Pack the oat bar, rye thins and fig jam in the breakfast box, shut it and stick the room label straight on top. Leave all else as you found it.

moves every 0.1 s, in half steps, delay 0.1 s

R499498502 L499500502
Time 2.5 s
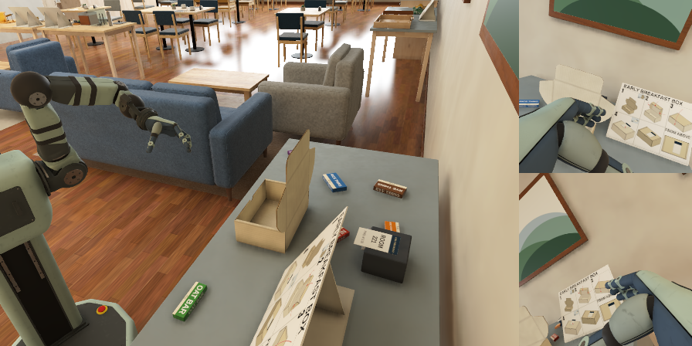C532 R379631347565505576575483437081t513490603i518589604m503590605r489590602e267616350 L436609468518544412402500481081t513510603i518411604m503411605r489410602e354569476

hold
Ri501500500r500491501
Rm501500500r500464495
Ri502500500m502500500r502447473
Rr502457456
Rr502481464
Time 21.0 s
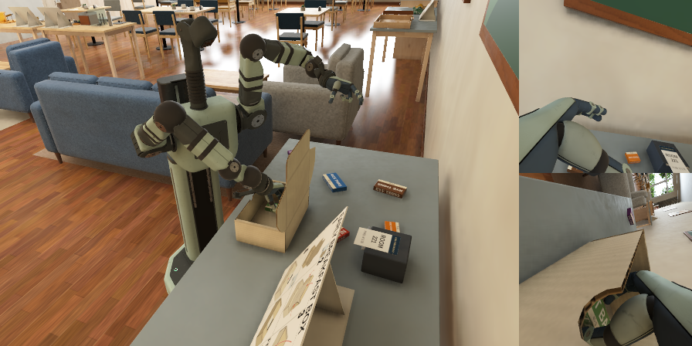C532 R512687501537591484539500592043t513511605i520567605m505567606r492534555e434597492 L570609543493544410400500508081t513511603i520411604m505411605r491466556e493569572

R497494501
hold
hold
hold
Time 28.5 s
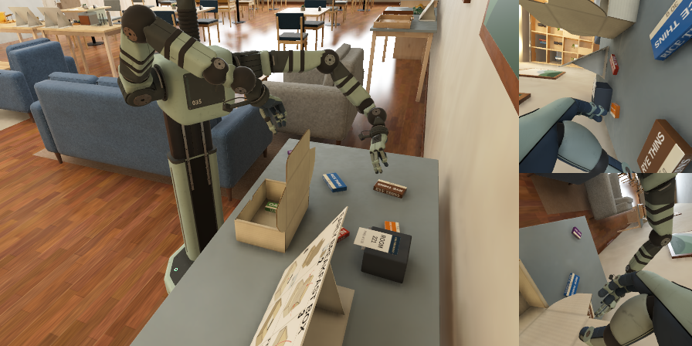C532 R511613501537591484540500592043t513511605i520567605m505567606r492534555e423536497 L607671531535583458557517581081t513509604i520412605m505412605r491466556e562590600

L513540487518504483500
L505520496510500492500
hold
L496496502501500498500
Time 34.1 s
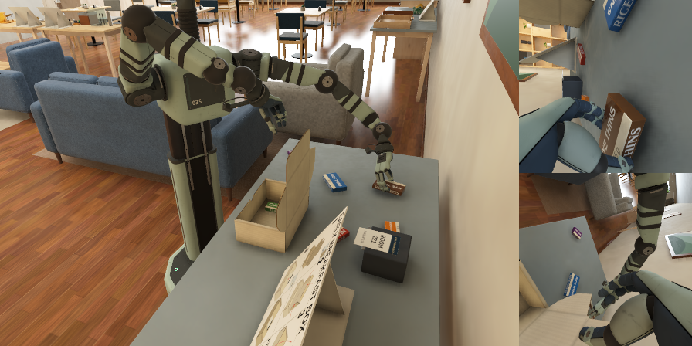C532 R511613501537591484539500592043t513511605i520567605m505567606r492534555e423536497 L613684528542584466560503580051t513492604i520429605m505429605r491465549e560605588

L470452523480516523500
L455454540476520530500
L438450550472522532500
L419448557472522532500
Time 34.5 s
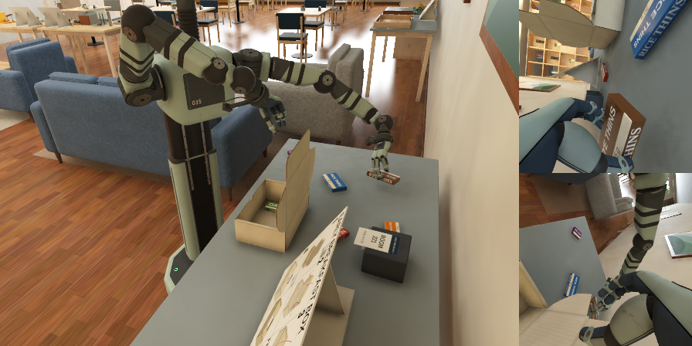C532 R511613501537591484540500592043t513511605i520567605m505567606r492534555e423536497 L605673534519583448567528569051t513492604i520429605m505429605r491464547e559609600

L403452556474520533500
L392456551476520530500
L388460543480518527500
L384466534483516525500e489468560
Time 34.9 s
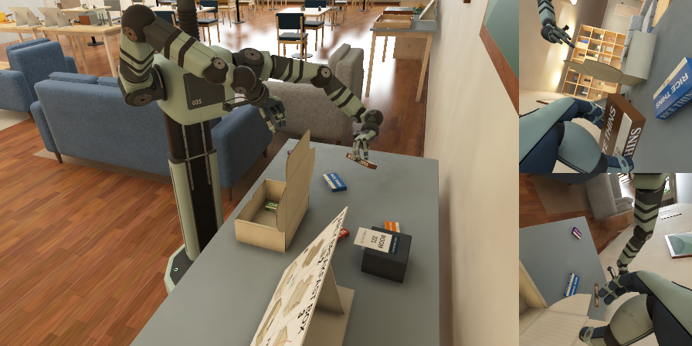C532 R511613502537591484539500592043t513511605i520567605m505567606r492534555e423536497 L585664546493573432567554551050t513492604i520429605m505429605r491464547e557605616

L384470524486514522500
L387474512491510518500
L392478503493508514500
L395480493497506512500
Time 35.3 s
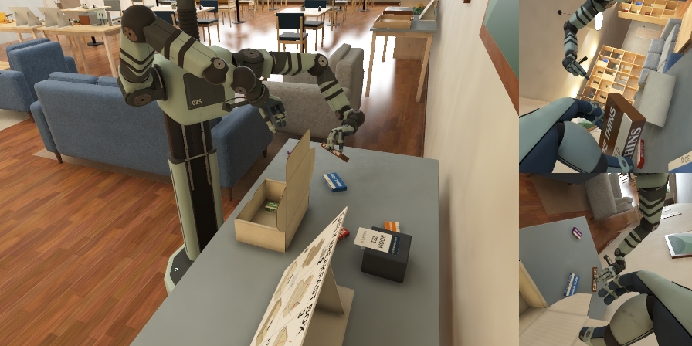C532 R511613501537591484540500592043t513511605i520567605m505567606r492534555e423536497 L564659550478565428562567541050t513492604i520429605m505429605r491464547e555598626

L394482483499504509500
L392482467504502505500
L395484452506500502500
L398486437511496498500
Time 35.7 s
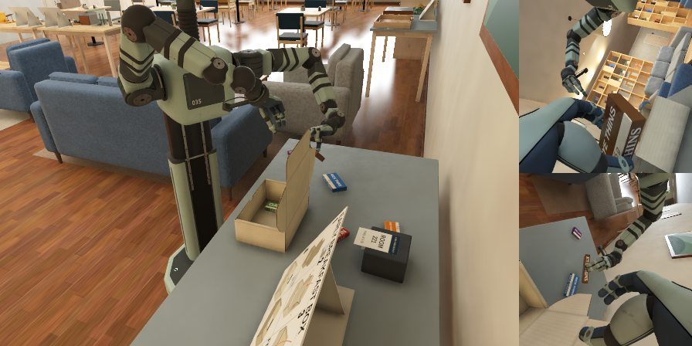C532 R511613502537591484539500592043t513511605i520567605m505567606r492534555e423536497 L542655546472563428559571539050t513492604i520429605m505429605r491464547e550595636

L404486427515492495500
L415486418515490491500
L427488414518486488500
L437490410520484487500e535502418
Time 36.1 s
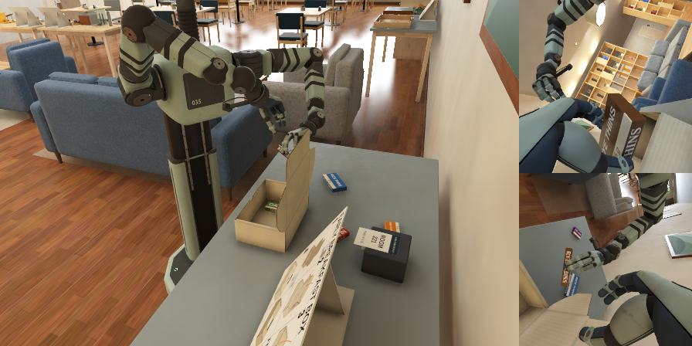C532 R511613501537591484540500592043t513511605i520567605m505567606r492534555e424536497 L522653531477570433559565548050t513492604i520429605m505429605r491464547e553595631

L445492409523482484500
L452494406524480482500
L460492404526478479500
L467496411529478478500
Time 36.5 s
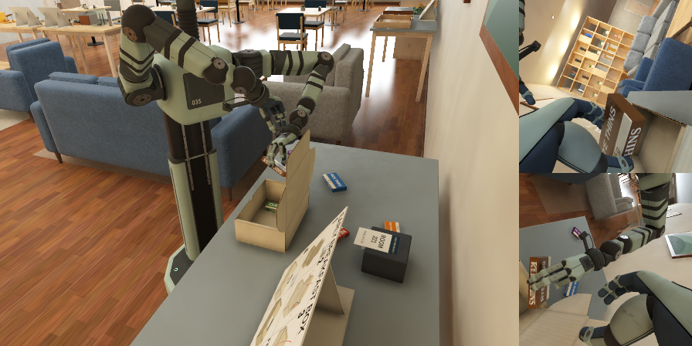C532 R511613501537591484540500592043t513511605i520567605m505567606r492534555e424536497 L509652509497584446558546567050t513492604i520429605m505429605r491464547e561594601

L472498422527478477500
L478500435525476476500
L485500447525478476500
L491502463520480480500
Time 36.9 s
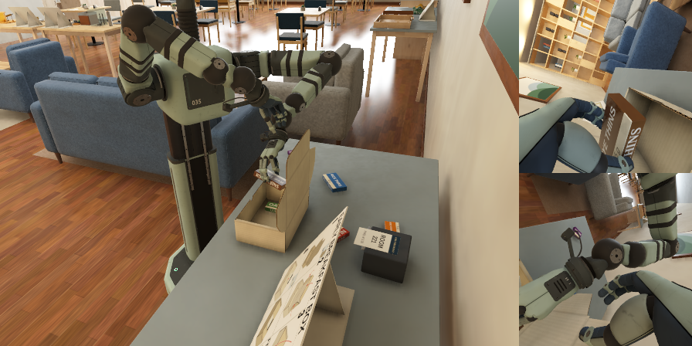C532 R511613501537591484540500592043t513511605i520567605m505567606r492534555e424536497 L506653495517591463552524582050t513492604i520429605m505429605r491464547e559586578

L494500484510488488500
L497498498
hold
hold
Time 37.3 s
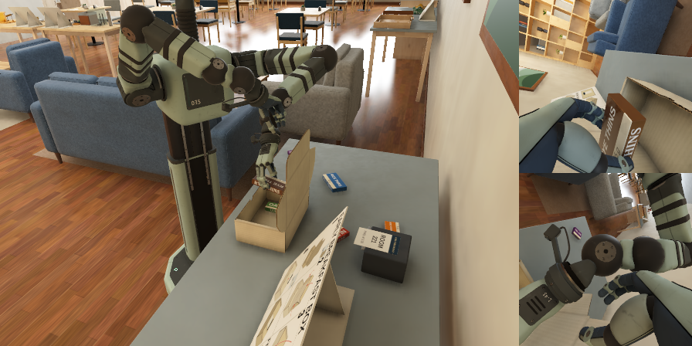C532 R510613501537591484539500592043t513511605i520567605m505567606r492534555e424536498 L505653490529592473546511588050t513492604i520429605m505429605r491464547e553578563

Lt502481498i498510499m500510499
hold
hold
L497500501
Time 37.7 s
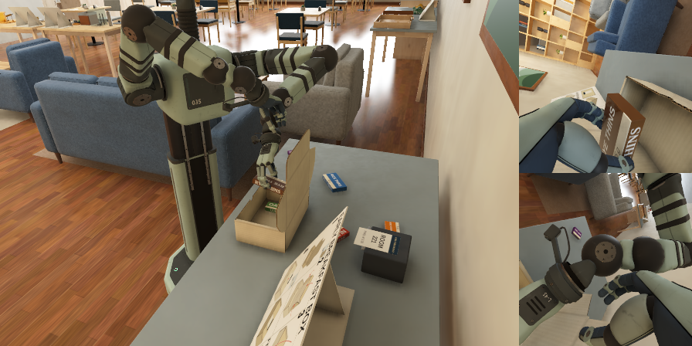C532 R511613501537591484539500592043t513511605i520567605m505567606r492534555e424536498 L505653490528592473546511588050t514492605i519429605m506430606r491464547e553578563

hold
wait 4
Lt500481497i500509499m500509498
hold
hold
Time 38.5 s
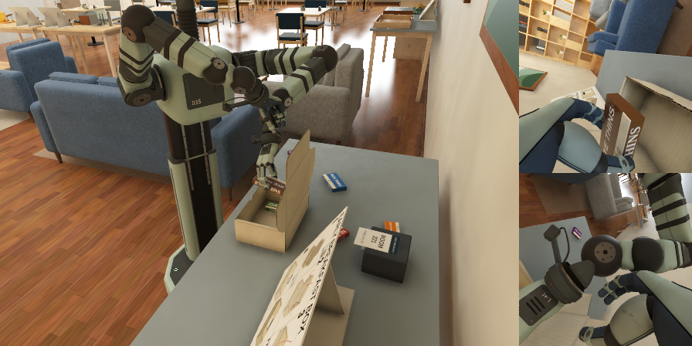C532 R511613501537591484540500592043t513511605i520567605m505567606r492534555e424536497 L505653490528592473546511588050t514492605i519429605m506430606r491464547e553579563

hold
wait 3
L497500501
L497500501501498498500
hold
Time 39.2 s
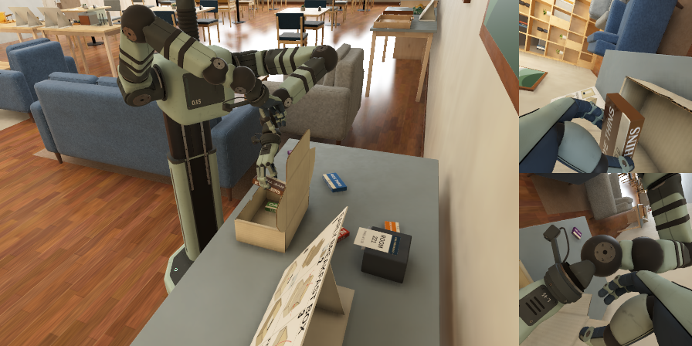C532 R511613501537591484540500592043t513511605i520567605m505567606r492534555e424536498 L505653490528592473546511588050t514492604i520429605m506430605r491464547e553579563

L497498501500500500500
Lt499481498
hold
hold
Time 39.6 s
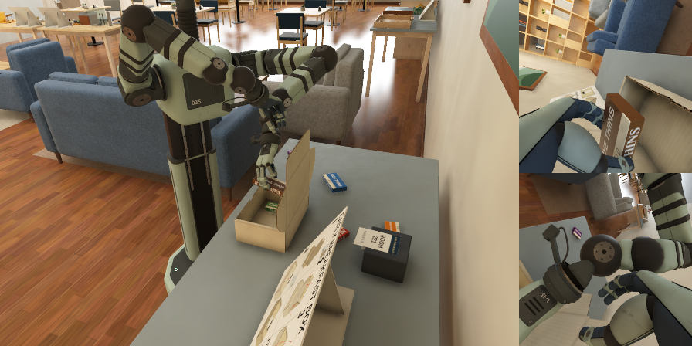C532 R511613501537591484540500592043t513511605i520567605m505567606r492534555e424536498 L505653490529592474546511588050t513492604i520429605m506430605r491464547e552578563

hold
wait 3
Lt502480498
hold
hold
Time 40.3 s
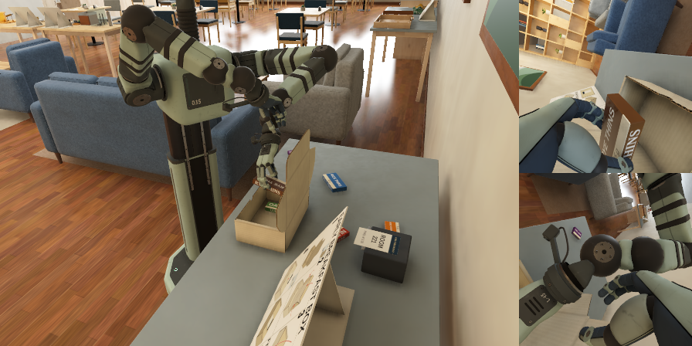C532 R511613501537591484540500592043t513511605i520567605m505567606r492534555e424536498 L505653490529592474546511588050t512493604i520430605m506430605r491464547e552578563

hold
hold
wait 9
R486498488504506498500
R468500472509514497500
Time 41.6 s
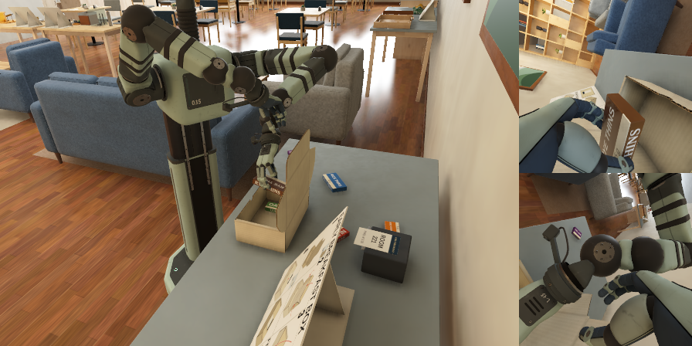C532 R510613500537591484541499591043t513511605i520567605m505567606r492534555e422536497 L505653490529592474546511588050t513493604i520430605m506430605r491464547e552578563

R445508452512526496500
R424518438515536495500
R411526432517540497500
R405534430514544500500
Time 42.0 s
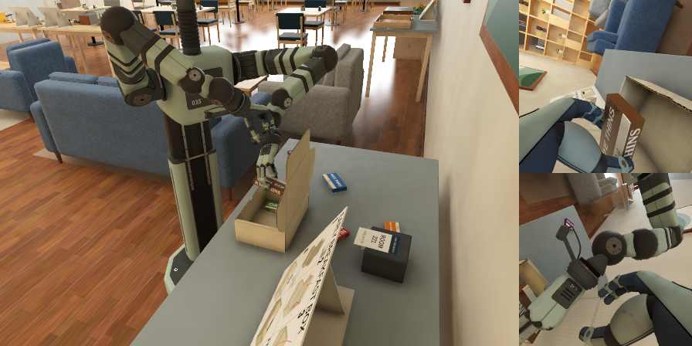C532 R498616490537592485558489580043t513511605i520567605m505567606r492534555e412536492 L505653490529592474546511588050t513493604i520430605m506430605r491464547e552578563

R405538433512548503500
R406538436508550506500
R406538436504552508500 L499498502501498498500
R406538436501554510500e440504504 L500498500504498498500
